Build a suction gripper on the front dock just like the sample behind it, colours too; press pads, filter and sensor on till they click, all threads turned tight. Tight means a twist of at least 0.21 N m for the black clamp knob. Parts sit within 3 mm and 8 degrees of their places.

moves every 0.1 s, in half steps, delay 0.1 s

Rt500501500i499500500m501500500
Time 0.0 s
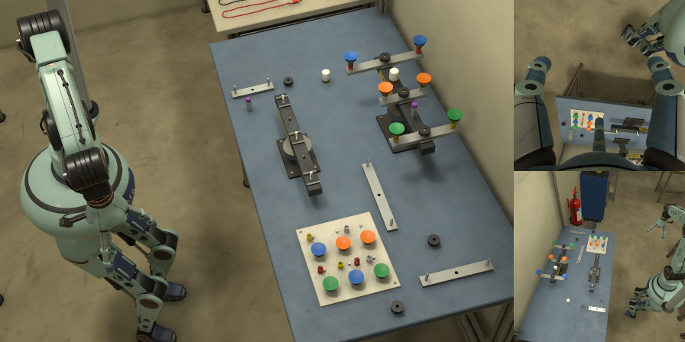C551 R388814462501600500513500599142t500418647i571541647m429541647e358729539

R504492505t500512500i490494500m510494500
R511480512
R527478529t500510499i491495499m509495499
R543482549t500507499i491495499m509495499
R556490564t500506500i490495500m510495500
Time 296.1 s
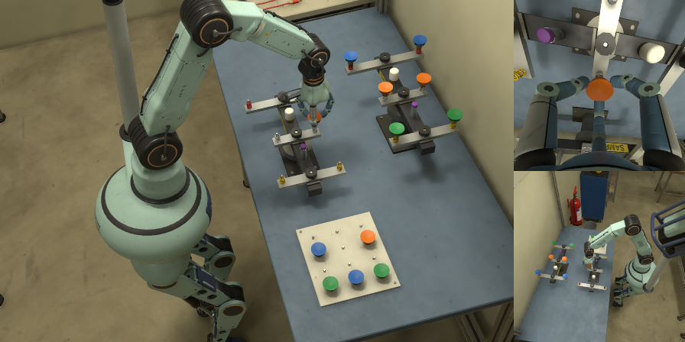C551 R507857585500600501513499599035t500475646i523513646m478512646e447739556

R500512500
R500508500
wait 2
Rt500506498i492496497m508496497
Rt500502499i497499499m503499499
Rt500499500i501501500m499500500
Rt500497500i503502500m497501500
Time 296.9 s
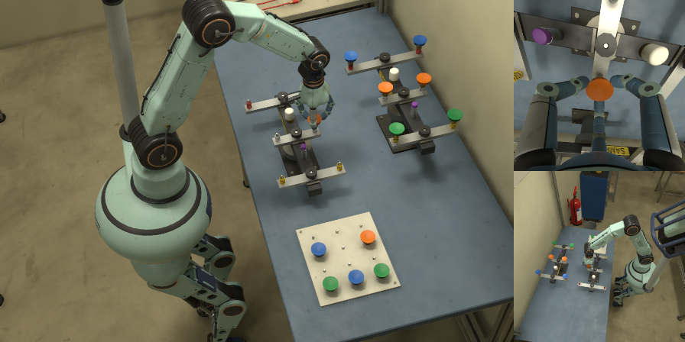C551 R507859585500600501513499599037t500474646i524513646m478513646e448740556

Rt500496500m497502500
Ri502501500
Ri501500500m497502500
Ri500501500
Rt500499500i500501500
Rm499501500
hold
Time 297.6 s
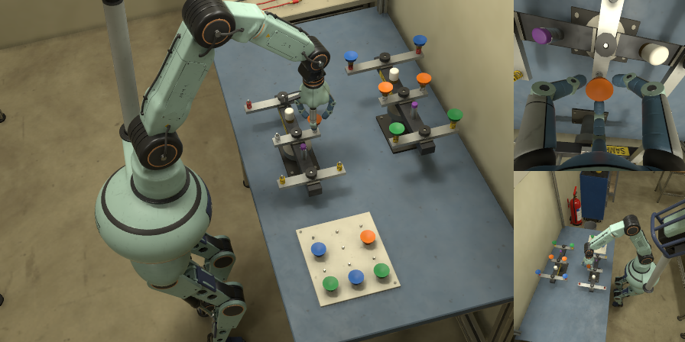C551 R507859585500600501513499599046t500469646i527516646m473516646e448740556

hold
R500496500
R499484502
R497472501501500503500
R497478501
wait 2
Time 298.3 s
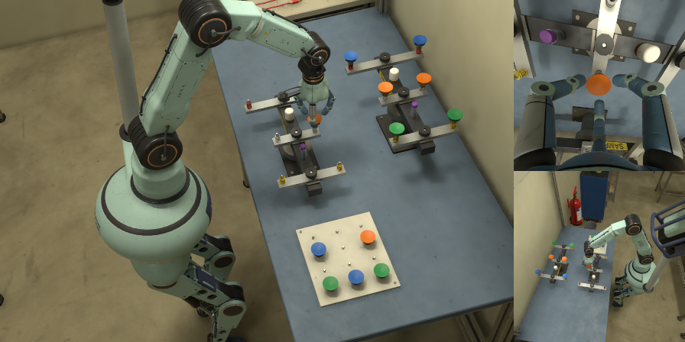C551 R506855585499600501513499599046t500469646i527516646m473516646e446739556

hold
Rt500511500i491494500m510494500
R503500499499500497500
Rt500505500i496498500m505497500
Rt500506498i491495497m509495496
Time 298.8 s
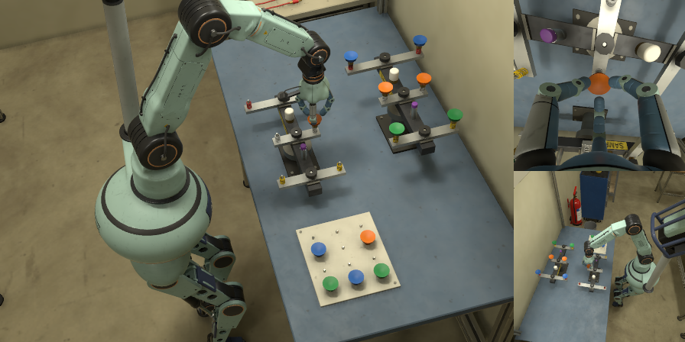C551 R507855585500600501513499599029t500478646i520511646m480511647e446739556

R500502500t500502500i497499500m503499500
R500506500t500509497i489494495m511494495
R498508499t500516493i481489489m520489489
R498508499t500501500i497498499m503498499
R500508500t500504498i493496497m506496497
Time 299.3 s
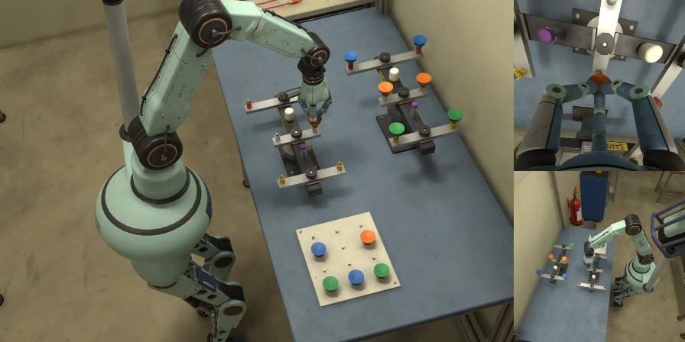C551 R507856585500600501513499599000t500490642i506503640m494503640e446739556

R500508500t500491505i510507506m489507506
R500510500t500491505
R499514502t500489506
R500514500t500488505i508505504m492505504
R500508500t500487505i508505504m492505504
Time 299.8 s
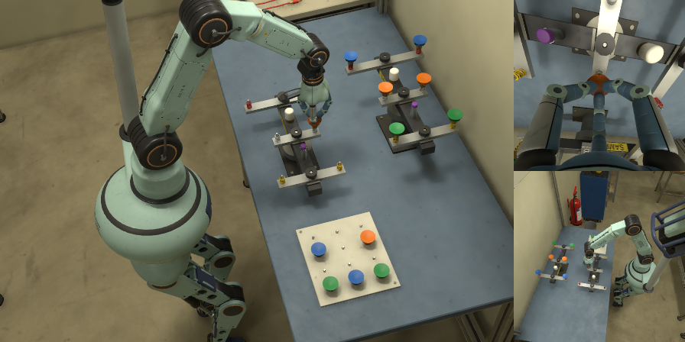C551 R507856585500600501513499599010t500488643i511507644m488506644e447739556

R500504500t500485506i509505505m491506505
R500500500t500486505i509505504m491506504
R501498498t500488505i508505504
R501496498t500491503m494503502
R500494500t500504499m500499500
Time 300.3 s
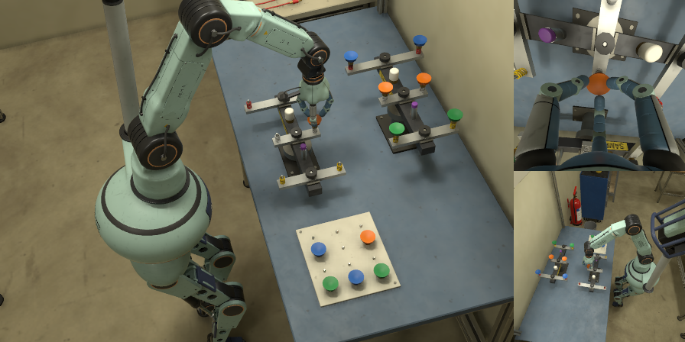C551 R507855585500600501513499599033t500472649i519511648m480512648e446739556

Rt500508497i502501500m504498499
Rt500508497i497498498m505497498
Ri495497498
Rt500500499i497498498m500500499
R499492490500502500500t500487500i509505499m489506500
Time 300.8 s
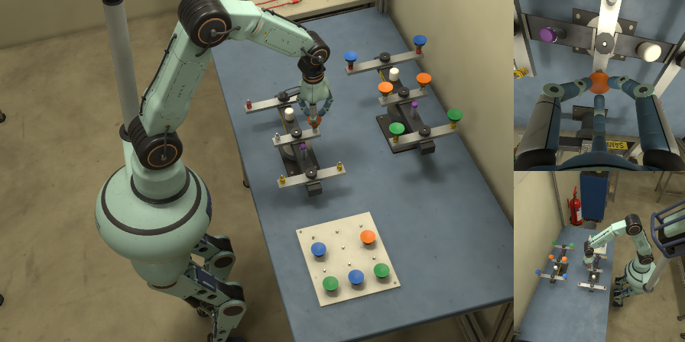C551 R507855585500600501513499599025t500480647i519511647m483510647e446739556

R499480476500508500500t500485500i513507499m486508500
R497478448500516500500
R496488421500520500500
R496494398499524502500t500498500
R496498384499528502500
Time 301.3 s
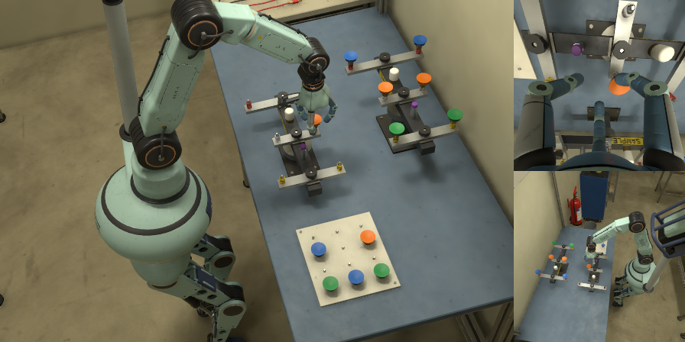C551 R506851571500600501526499597054t500465646i530517646m469518647e442736551

R495500378500530500500
R495500378498530499500
R493502377497530501500
R494506375497530501500
R495510374497532501500
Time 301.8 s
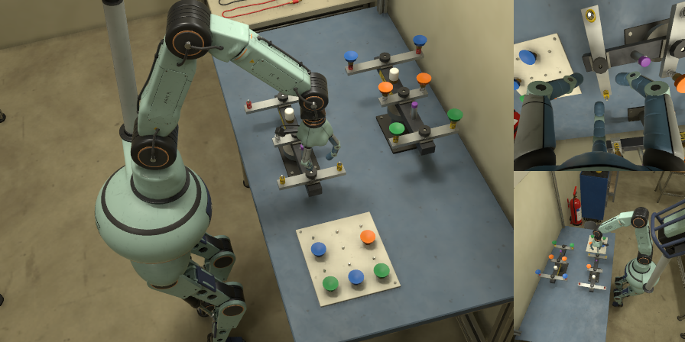C551 R505851539500600502551499586055t500464647i531518646m469518647e439733541

R495514374497532501500
R496522376497530501500
R496528381497530501500
R495542385497530501500
R495560392497530501500
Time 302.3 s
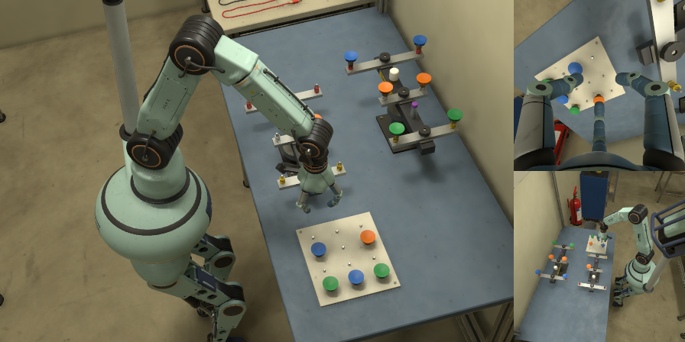C551 R504857506500600501574499567055t500464647i531518646m469518647e444736530

R497572420497528501500
R497576453498524499500
R499562480498516499500
R499540494
R500518500
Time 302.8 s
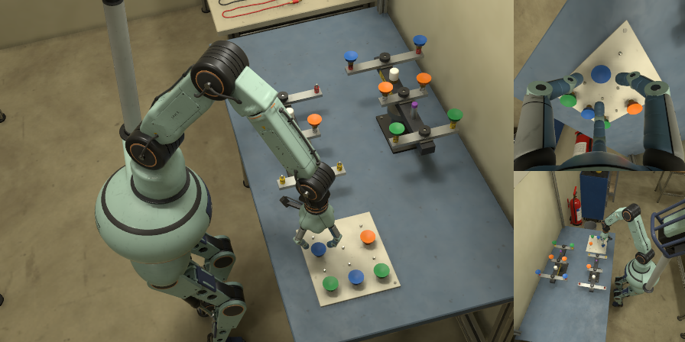C551 R503874491500600501586500551055t500464647i531518646m469518647e455745518

R500508500
hold
hold
hold
R501510503
R502522504
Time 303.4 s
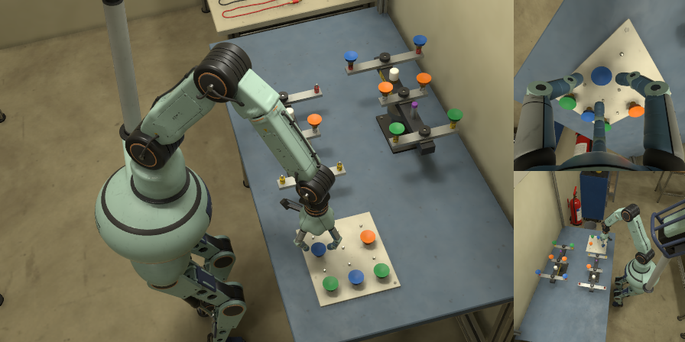C551 R503876491500600501586500551055t500464647i531518646m469518647e457746518

R502534504498500499500
R502540504
R501536503
R499528502
R500518500
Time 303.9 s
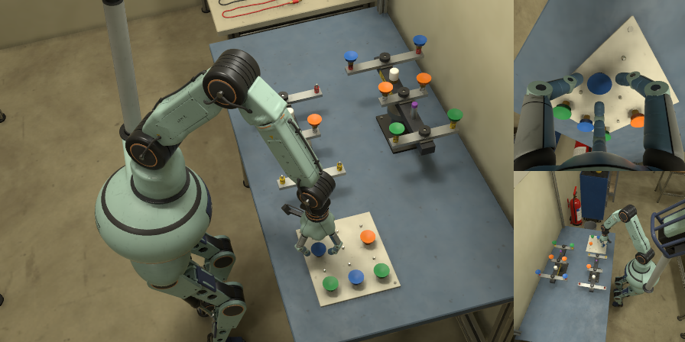C551 R504884491500600500586500551055t500464647i531518646m469518647e462751516

R500512500
hold
hold
hold
Rt500505500i496498500m504498500
hold
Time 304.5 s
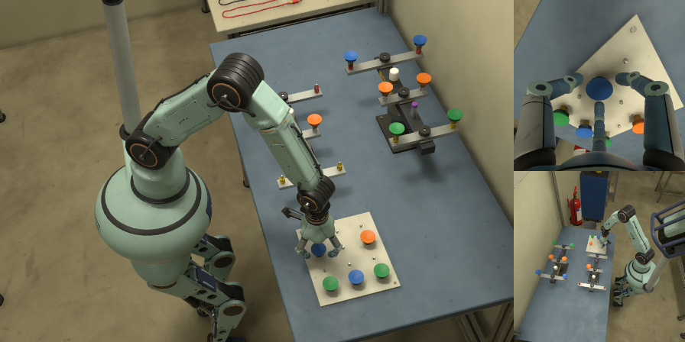C551 R504887491500600500586500551055t500465647i531518646m469518647e463752515

Rt500505500m504498500
Rt500505500i496498500m504497500
Rt500505500m504497500
Rt500505500i496498500m504498500
Rt500505500i497498500m504498500
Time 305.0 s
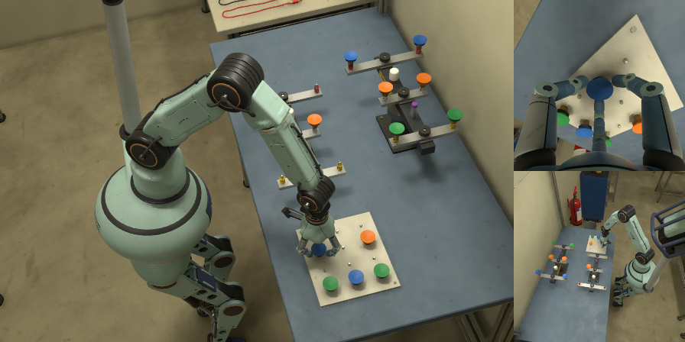C551 R504887491500600500586500551041t500473647i525515646m475514647e463752516

Rt500499500i496498500m501500500
Rt500503499i497498499m504497499
Rt500508497i491495497m510494496
Rt500513495i486492494m516491493
Rt500513495i486492494
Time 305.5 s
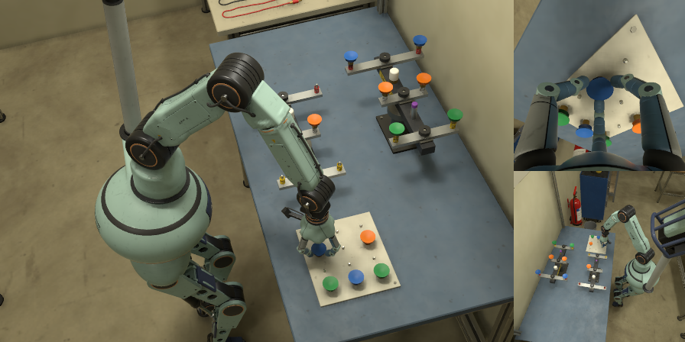C551 R504887491500600500586500551037t500475647i524514646m476514647e463752516

R500488500m515491493
R500466500500498500500
R504440509500492500500t500511496
R508420524500484500500
R516410549500476500500
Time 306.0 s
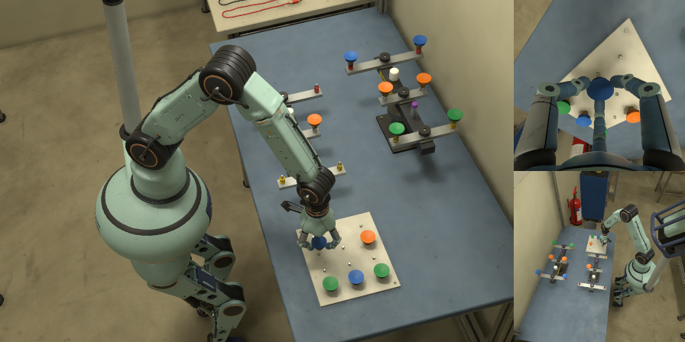C551 R504878493501600500584500554036t500476646i523513646m477514646e459748518

R525412576500472500500
R530424598501472503500
R531440610501470503500
R532452618502470501500
R529462625503470499500
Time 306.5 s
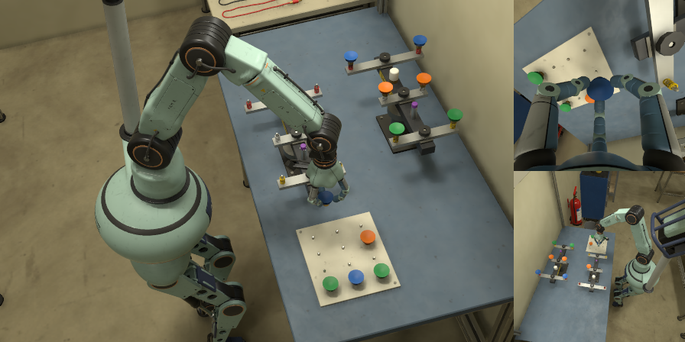C551 R511857517500600499567501574036t500475646i524513646m477514646e448738531

R526470630503470499500
R524476629500470500500
R518482631502472501500i485493494m514490494
R514486635503472499500
R509490631503472499500
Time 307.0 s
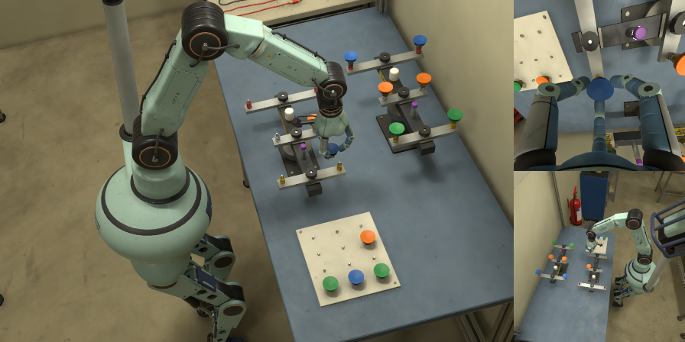C551 R516850551500600499544501590036t500475646i523513646m477513646e447737543

R505492634502470501500
R502496634502470501500
R497498634503470499500
R492500635503470499500
R487500632503470499500
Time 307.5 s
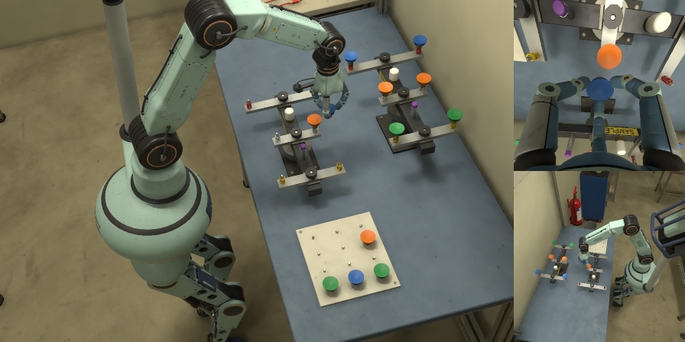C551 R517848587500600499517501598036t500475646i523514646m477513646e449741556

R484502632502470501500
R481502633502472501500
R481508619503474499500
R482518591503478499500i486492493m515492493
R488524556502484501500
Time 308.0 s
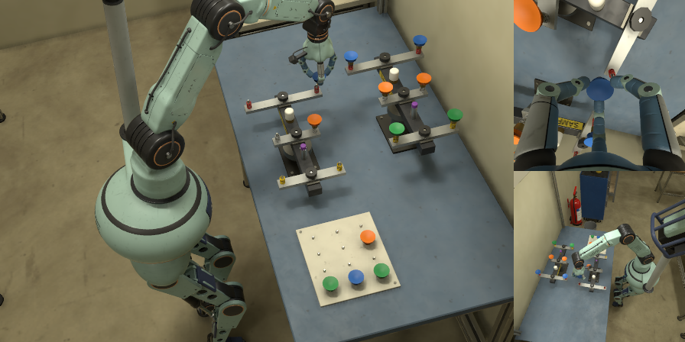C551 R512849621500600500491501600036t500475646i523514646m477513646e452748571

R494526525
R500518504
hold
hold
hold
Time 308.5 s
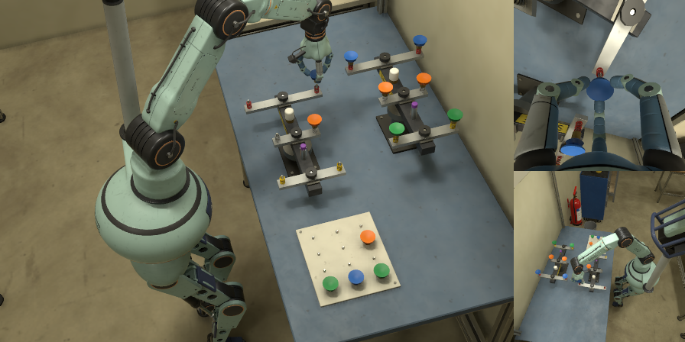C551 R511853626500600500486500599036t500475646i523513646m477513646e454751576

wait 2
R500504500
R498506499503498499500
R498508499
R500510500
R501510503
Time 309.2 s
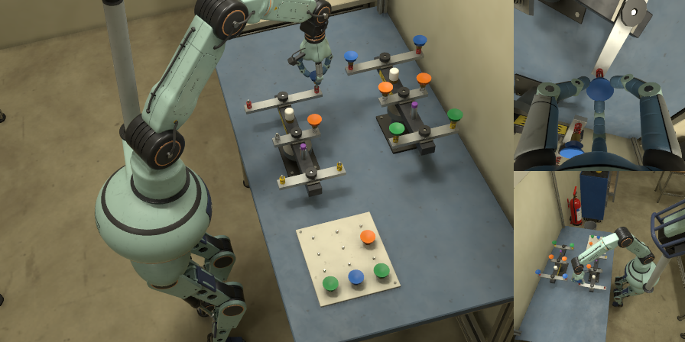C551 R511855626500600501485499599036t500475646i523513646m477513646e454751575

R499510502
R500510500
R500510500
R500510500
R500510500
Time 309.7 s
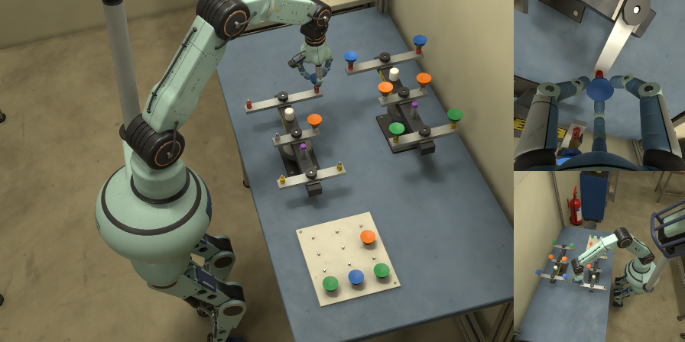C551 R511857626500600501485499599036t500475646i523513646m477513646e454752576

R500508500
R500504500i486492494m514491494
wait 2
Rt500506498i493496497m507496497
Rt500501500i499500500m501500500
Rt500498500i502501500m498501500
Rt500496500i503502500m497502500
hold
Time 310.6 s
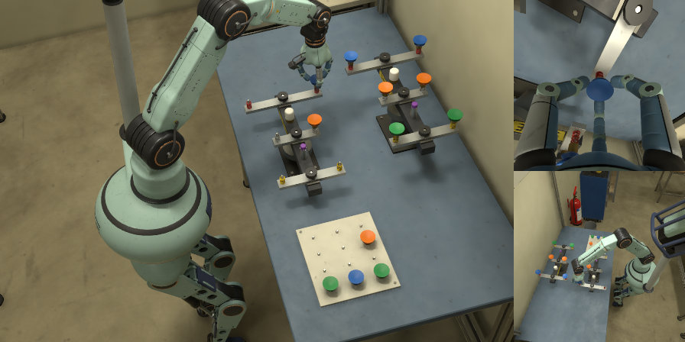C551 R511859626500600501485499599039t500474647i524514646m476514646e455753576

Rt500496500
hold
Rt500498500i501500501
hold
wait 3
R500492500
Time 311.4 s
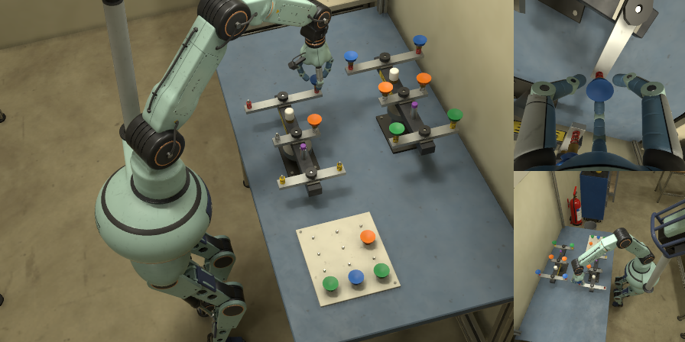C551 R511859626500600501485499599046t500469647i527515647m473515646e455753577

R499478502498500499500
R499474502
hold
hold
hold
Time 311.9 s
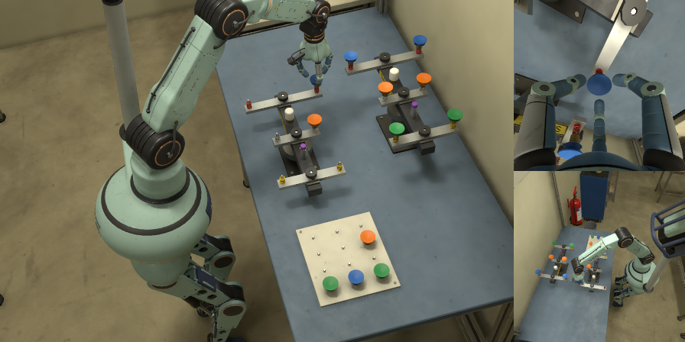C551 R510855626500600501485500599046t500469647i527515647m473515646e454751576

Rt500512500i490494500m510494500
Rt500504499i495497499m504498499
R500498500t500512496i484491494m515492494
R500500500501500503500t500505500i495498500m504498500
Rt500502501i498499501m501499501
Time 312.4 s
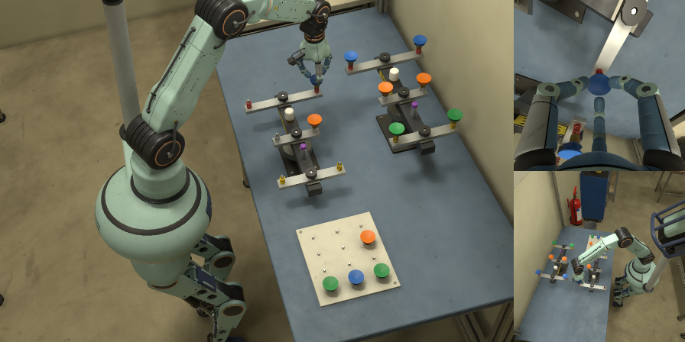C551 R511855626500600500485500599030t500476645i519511645m480511645e454751576

R501506498t500500502i502501503m498501503
R500508500t500505498i492495497m507496497
R500508500t500515493i481489489m518489490
R500510500t500518491i477487485m522487486
R501512503t500497502i507504504m494503504
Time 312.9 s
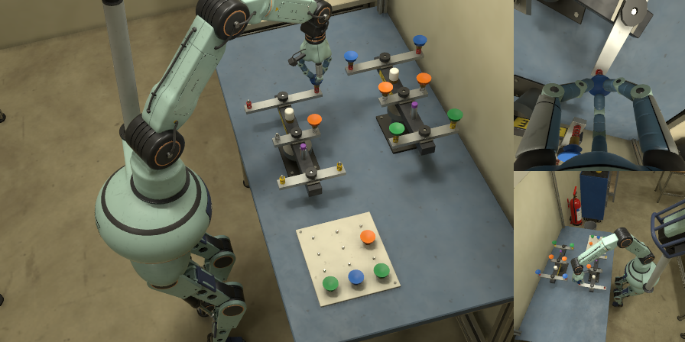C551 R511856626499600501485499599011t500483645i509505643m489506643e454752576

R498512506t500493504i512509507
R497514508t500492504
Rt500494504i508506504m493506504
R499510502t500494503i508506504m493506504
R499506502i508506504m492506504
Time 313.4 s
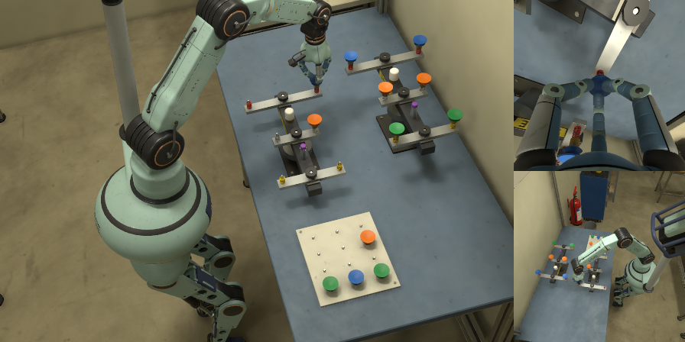C551 R511856626500600501485499599014t500482646i512506644m488506644e455752576

R499502502t500494503i508505504m492506504
R499498502i508505503
R500494500i507505503m493505503
R500494500t500502499m495504502
Rt500504498i499499500m499501500
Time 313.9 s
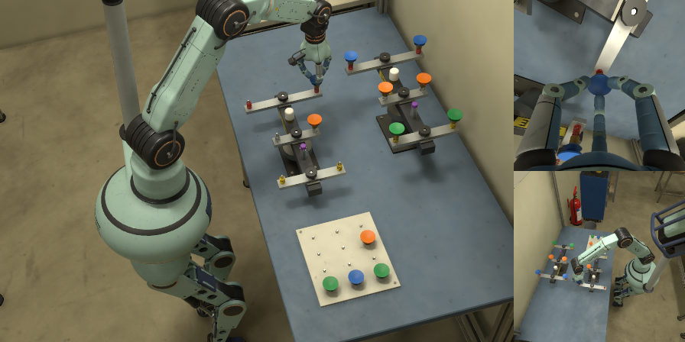C551 R511855626499600501485499599030t500476649i520512648m481512648e454752576

Ri496497498m503498498
Rm504497498
Rt500500499
R501492491500504500500t500488499i510505499m491505499
R503480473500506500500t500484500i513507500m487507500
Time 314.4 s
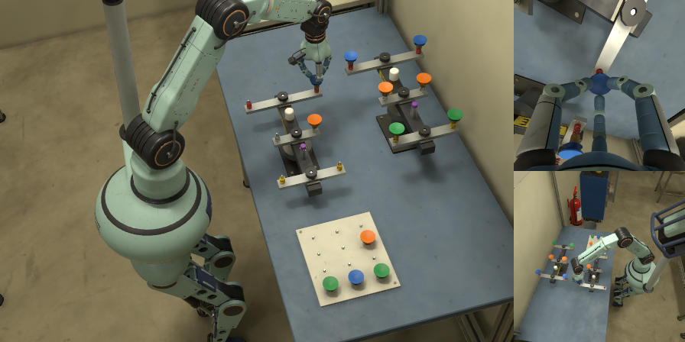C551 R511855626499600501485499599025t500480647i518510647m482511647e454751576

R504478446500510500500
R509486416500514500500
R512494392500518500500
R512498377498520499500
R510498369498522499500
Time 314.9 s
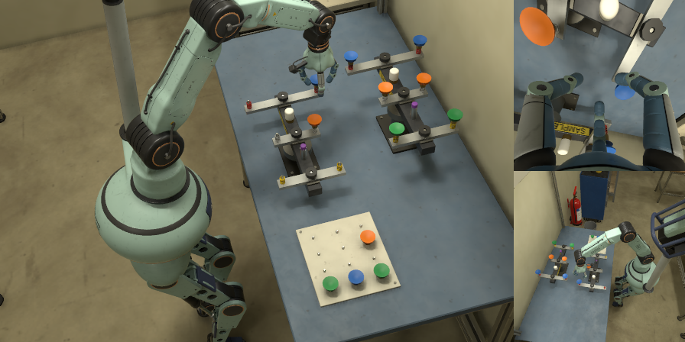C551 R512851609499600501496499600055t500465647i530517647m469518647e451745566

R511500367500522500500
R513500368499522502500
R513500366497522501500
R512500370497522501500
R512500370497522501500
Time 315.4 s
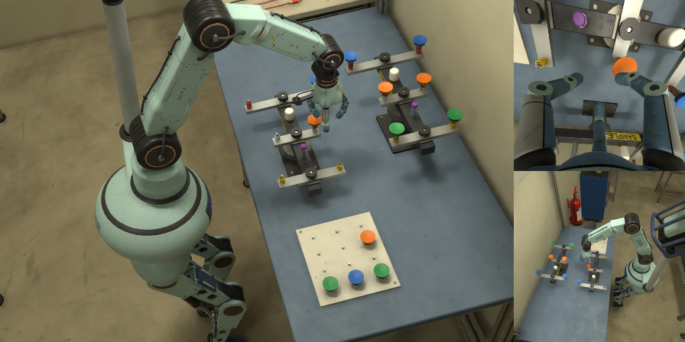C551 R516851573500600502517498599055t500464647i531517647m469518647e448739551

R513500368497522501500
R513500368498522499500
R513500368498520499500
R511500367497520501500
R513502366497522501500
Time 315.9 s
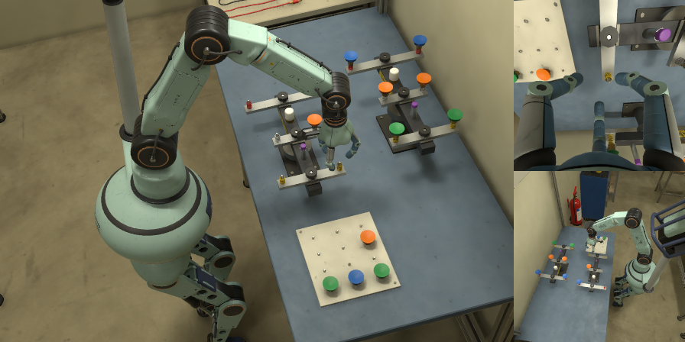C551 R519851538500600502537498593055t500464647i531517647m469518647e449738539

R514504367497522501500
R513508368497522501500
R513514368498522499500
R513520368498522499500
R513526373497522501500
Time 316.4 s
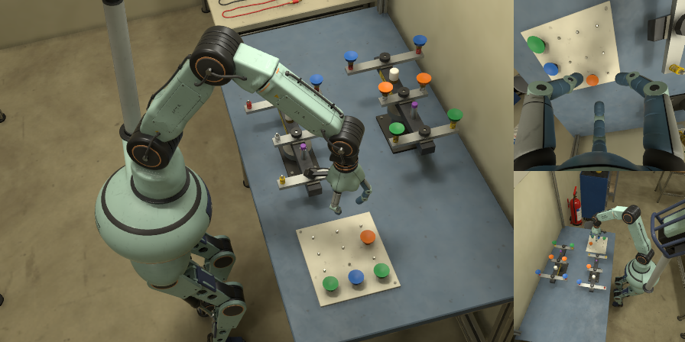C551 R522852502500600502555499583055t500464647i531517647m469518647e455743526

R510542376497522501500
R512560384498522499500
R509572411498520499500
R505578448498516499500
R504566479498510499500
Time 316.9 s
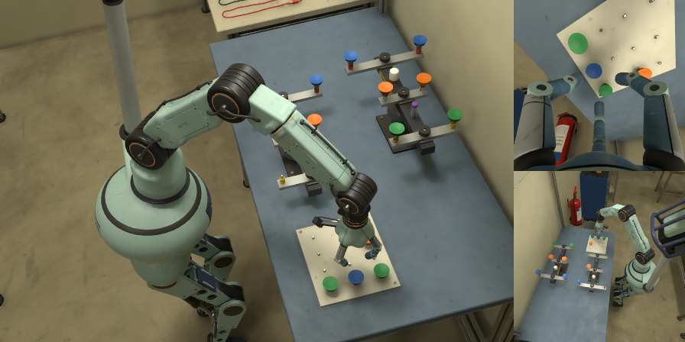C551 R525865471500600502571499571055t500464647i531517647m469518647e464756509

R503542495
R502522501498502499500
hold
R500502500
hold
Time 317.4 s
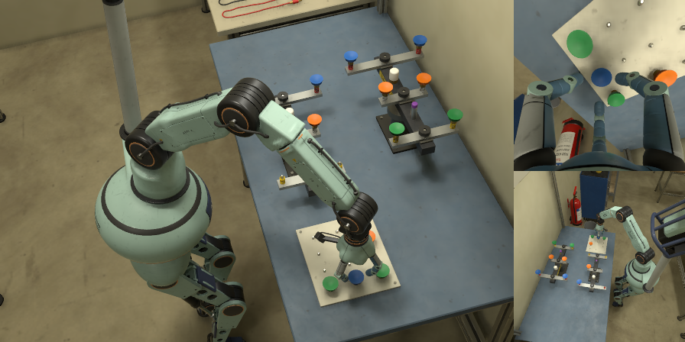C551 R526875468500600501574499567055t500464647i531517647m469518647e468761505

hold
R503510502
R505522503500498500500
R505534503
R503540502
R501536503498500499500
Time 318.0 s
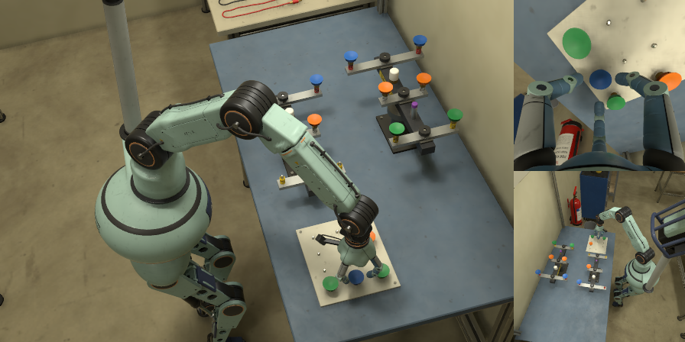C551 R527880468500600501574499568055t500464647i531517647m469518647e470764505

R499526502
R500518500
R500512500
hold
hold
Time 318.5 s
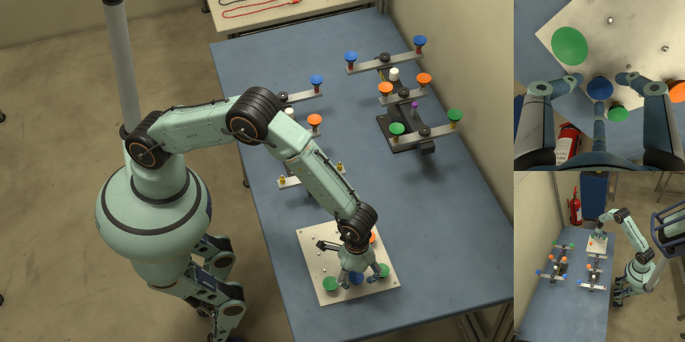C551 R527886468501600500574500568055t500464647i531517647m469518647e472767504

hold
Rt500506500i495497500m505497500
hold
Rt500506500i495497500m505497500
Rt500506500i495497500m505497500
Rt500506500i495497500m505497500
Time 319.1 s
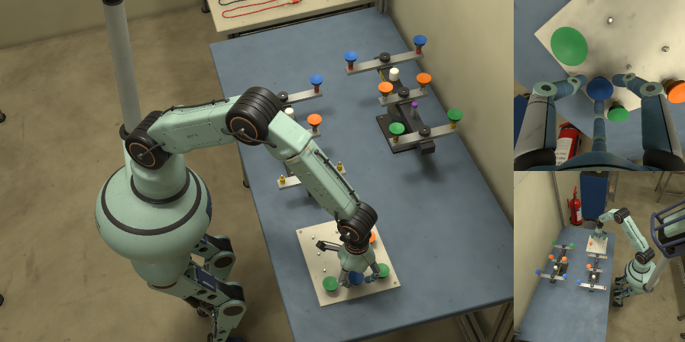C551 R527887468501600500574499568043t500471647i526515647m474515647e472767504

Rt500506500i495497500m505497500
Rt500502499i497498499m504498499
Rt500507497i491495496m509495496
Rt500511495i485492493m515492493
Rt500513495i483491492m516491492
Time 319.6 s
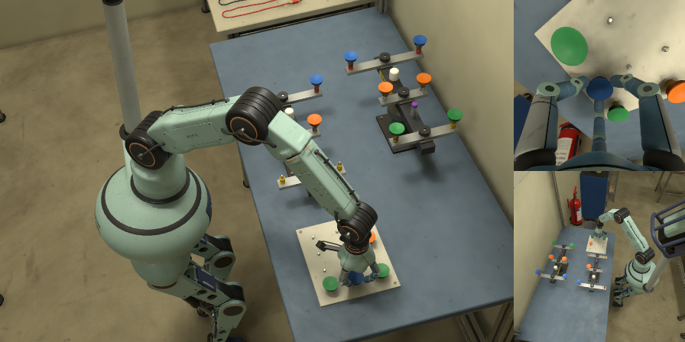C551 R527887468501600500574499568037t500474647i523513647m477513647e472767504

R500488500
R500468500500498500500i484492493
R496442509500492500500
R490422522500484500500
R480412542500478500500
